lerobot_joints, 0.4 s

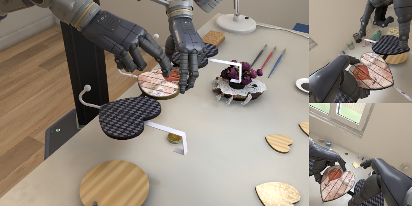R joints 3 67 -46 61 65 -62 -3, 612 110 237, -4 36 -93, 69 69 24, 96, tips 15 -12 123, 23 106 124, 6 106 125, -11 40 75, -21 38 77. L joints 56 52 -75 105 31 -71 53, 557 197 159, 17 -24 -96, -97 -21 -12, 73, tips 15 -7 124, 24 -102 125, 5 -87 125, -10 -43 56, -22 -41 51. Torso joints 539. Camera 1170 -1 585, -77 19 -61, 23 97 1
{"right_j1.pos": 3.3, "right_j2.pos": 66.7, "right_j3.pos": -46.5, "right_j4.pos": 61.3, "right_j5.pos": 65.4, "right_j6.pos": -61.8, "right_j7.pos": -3.0, "right_grip.pos": 100, "right_thumb_x.pos": 15.0, "right_thumb_y.pos": -12.2, "right_thumb_z.pos": 123.0, "right_index_x.pos": 23.2, "right_index_y.pos": 105.5, "right_index_z.pos": 124.3, "right_middle_x.pos": 6.0, "right_middle_y.pos": 106.3, "right_middle_z.pos": 125.3, "right_ring_x.pos": -10.5, "right_ring_y.pos": 40.0, "right_ring_z.pos": 75.3, "right_little_x.pos": -21.3, "right_little_y.pos": 37.9, "right_little_z.pos": 77.3, "left_j1.pos": 56.1, "left_j2.pos": 52.3, "left_j3.pos": -74.8, "left_j4.pos": 105.2, "left_j5.pos": 30.7, "left_j6.pos": -70.9, "left_j7.pos": 53.2, "left_grip.pos": 76, "left_thumb_x.pos": 15.3, "left_thumb_y.pos": -7.2, "left_thumb_z.pos": 124.1, "left_index_x.pos": 23.5, "left_index_y.pos": -102.0, "left_index_z.pos": 125.3, "left_middle_x.pos": 5.4, "left_middle_y.pos": -87.5, "left_middle_z.pos": 124.6, "left_ring_x.pos": -9.9, "left_ring_y.pos": -43.1, "left_ring_z.pos": 56.0, "left_little_x.pos": -21.9, "left_little_y.pos": -41.4, "left_little_z.pos": 50.8, "t1.pos": 539.1}

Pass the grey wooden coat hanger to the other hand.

{"right_j1.pos": 3.2, "right_j2.pos": 66.3, "right_j3.pos": -46.4, "right_j4.pos": 60.9, "right_j5.pos": 65.4, "right_j6.pos": -61.4, "right_j7.pos": -3.6, "right_grip.pos": 100, "right_thumb_x.pos": 15.1, "right_thumb_y.pos": -9.3, "right_thumb_z.pos": 124.0, "right_index_x.pos": 23.2, "right_index_y.pos": 102.5, "right_index_z.pos": 125.3, "right_middle_x.pos": 6.1, "right_middle_y.pos": 105.3, "right_middle_z.pos": 125.3, "right_ring_x.pos": -10.0, "right_ring_y.pos": 39.8, "right_ring_z.pos": 65.5, "right_little_x.pos": -21.3, "right_little_y.pos": 38.9, "right_little_z.pos": 60.3, "left_j1.pos": 56.2, "left_j2.pos": 52.3, "left_j3.pos": -74.8, "left_j4.pos": 105.3, "left_j5.pos": 30.9, "left_j6.pos": -70.8, "left_j7.pos": 53.2, "left_grip.pos": 60, "left_thumb_x.pos": 17.8, "left_thumb_y.pos": -39.4, "left_thumb_z.pos": 119.1, "left_index_x.pos": 21.6, "left_index_y.pos": -87.5, "left_index_z.pos": 128.5, "left_middle_x.pos": 5.8, "left_middle_y.pos": -74.6, "left_middle_z.pos": 123.2, "left_ring_x.pos": -10.0, "left_ring_y.pos": -43.0, "left_ring_z.pos": 55.8, "left_little_x.pos": -21.3, "left_little_y.pos": -41.6, "left_little_z.pos": 51.5, "t1.pos": 539.2}
